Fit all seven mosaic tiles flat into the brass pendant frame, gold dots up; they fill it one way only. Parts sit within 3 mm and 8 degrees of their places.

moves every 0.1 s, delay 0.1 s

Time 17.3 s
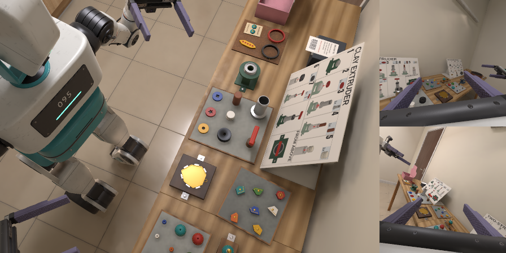C566 R435681269591507541541467415128e331734265 L487673395539507408414467461128e438740456

hold
R500497500 L500497500
R500490500e500491499 L500490500e500490501
R500482500e500482500 L500482500e500482500
R500477500e500477499 L500477500e501477501
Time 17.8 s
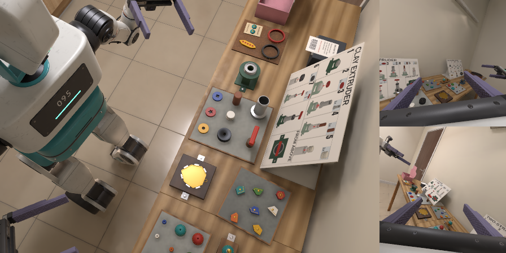C566 R435678269591507541541467415128e331732264 L487669395539507408414467461128e438738456

R500476500e500477497 L500476500e503476503
R500477500e500479498 L500478500e502478502
R500482500e500482502 L500482500e499482498
R500489500e500487506 L500489500e495488493
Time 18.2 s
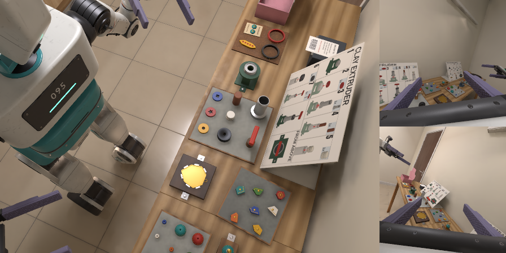C566 R435667268591507541541467415128e331722263 L487659395539507408414467461128e439728457

Re499494505
hold
hold
hold
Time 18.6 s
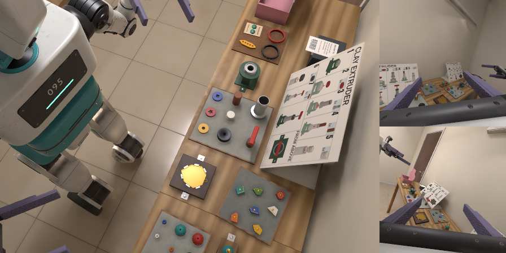C566 R435666269591507541541467415128e331719265 L487658395539507408414467461128e438725455

hold
R500500500 B501500504
B504500516
B508500533
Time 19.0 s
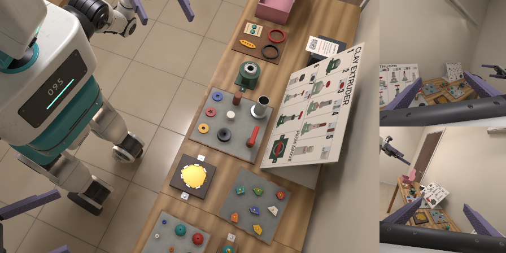C566 R436666269590507542542467416128e332718264 L487658396540507409414467460128e438725456

B512501549
R502500501 L500500501 B515501560
B516501565
B516501564
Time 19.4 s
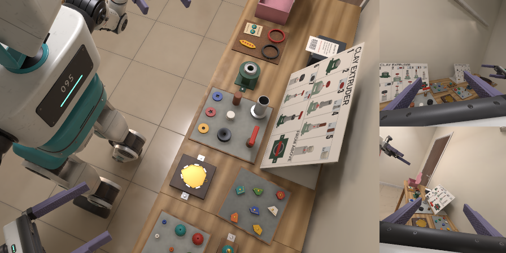C566 R455666275583507556555467423128e350718256 L486658409554507416422467447128e429725459

B514501559
B512500549
B508500534
R499500499 L500500499 B504500516
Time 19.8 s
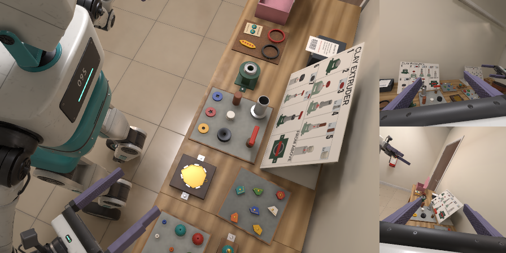C566 R475666285572507569567467433128e376718248 L482658422567507426432467435128e417725462

R498500499 L500500499
hold
hold
hold
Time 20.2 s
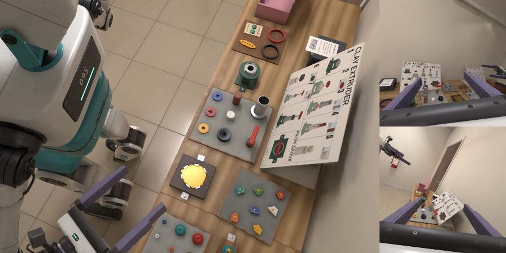C566 R476666286571507570568467434128e380719247 L482658423568507427433467434128e415725463

R512506500500503503500
R525512500500507506500
R534517501501510508500
R539520501501513510500
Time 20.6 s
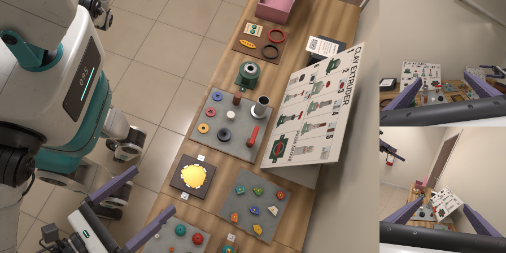C566 R483669286575511565565471430128e380717245 L482658423568507427433467434128e415725463

R543524501501514511500
R545527502501514511500
R544529504501514511500
R540530505501514511500e532476480
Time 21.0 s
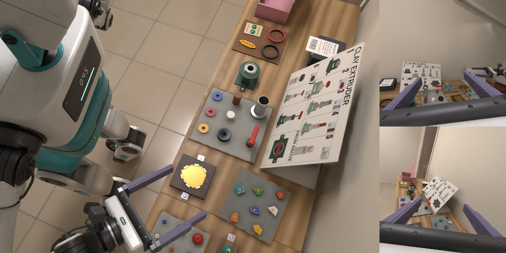C566 R502680287584523549554482417128e383706235 L482658423568507427433467434128e415725463

R537532505501514511500e542497494
R535534506501514511500e549518509
R531535509501514511500e550529520
R525536511501515511500e546529526
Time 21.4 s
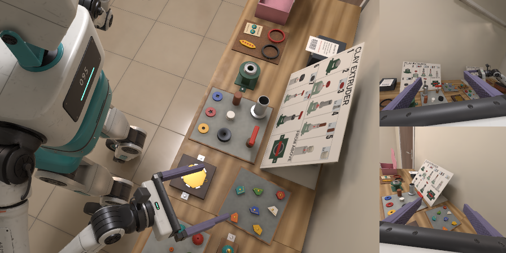C566 R516693289587535534540490409128e400703231 L482658423568507427433467434128e415725463

R517535513500515512500e541527529
R510535514500514512500
R503534515501514512500
R497533515501514511500
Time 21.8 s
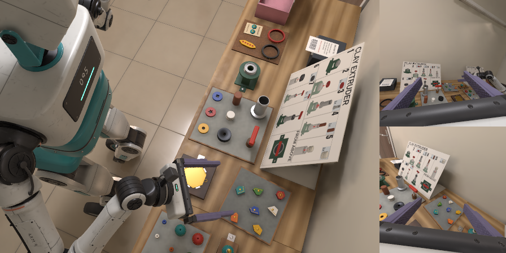C566 R525710295584552514518497402128e418715243 L482658423568507427433467434128e415724463

R492531515501513511500
R488528515501513512500e525497511
R486525514501514512500e532480496
R484523510501514512500e530481499
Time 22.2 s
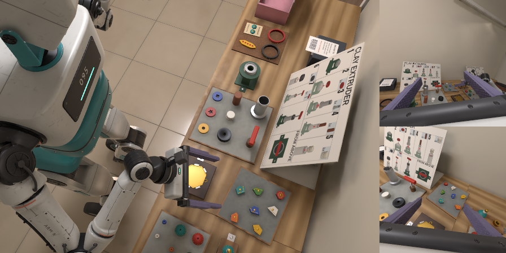C566 R521723302575566498497500400128e429720253 L482658423568507427433467434128e415724463

R484520508501511510500e522491507
R486515508501508508500e515497510
R492509506500505505500e509499507
hold
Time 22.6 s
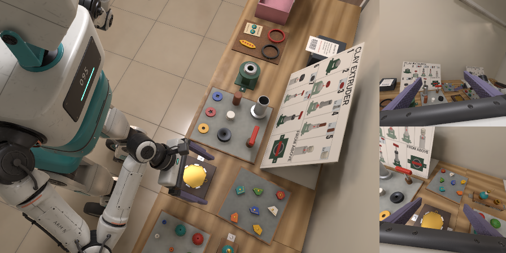C566 R515731306565575487481500402128e439715255 L482658423568507427433467434128e415725463

hold
hold
R505506495501495500460e493493485
R511513489501490500460e486485471
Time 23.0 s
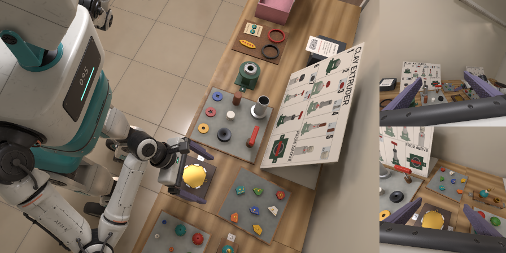C566 R515732306565575488482500402128e440715256 L482658423568507427433467434128e415724463

R519514481501486500460e480481466
R525512475500482500500
R530510470500481499460
R532509467501481499460
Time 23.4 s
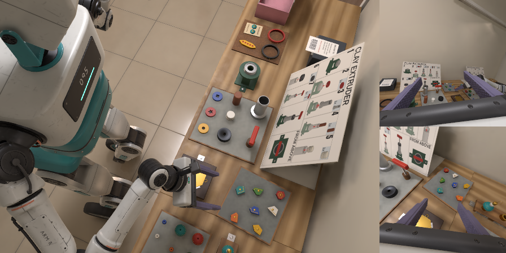C566 R524738297565576502504500400081e432707243 L482658423568507427433467434128e415724463

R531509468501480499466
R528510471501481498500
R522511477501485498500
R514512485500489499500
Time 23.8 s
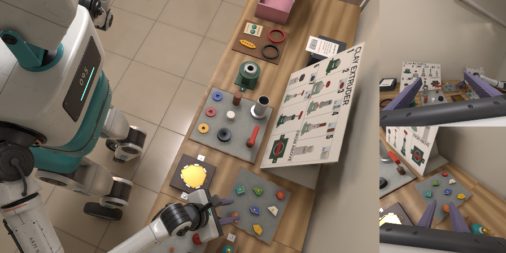C566 R536742284563575521531501405039e427700235 L482658423568507427433467434128e415725463

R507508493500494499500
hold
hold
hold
